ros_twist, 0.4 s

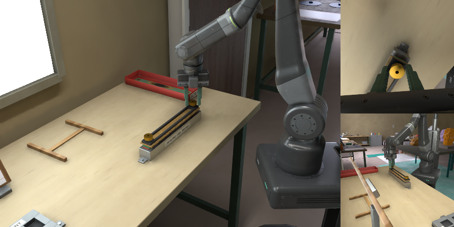R 396 -224 80, 0 0 -100, -100 0 0, 34. Base. Camera 458 975 705, 2 -87 -49, -100 0 -3

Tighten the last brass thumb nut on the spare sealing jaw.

twist: {linear: {x: 0.001, y: 0.000, z: 0.001}, angular: {x: 0.00, y: 0.01, z: 1.21}}
gripper: {position: 0.000}
cmd_vel: {linear: {x: 0.000, y: 0.000}, angular: {z: 0.000}}
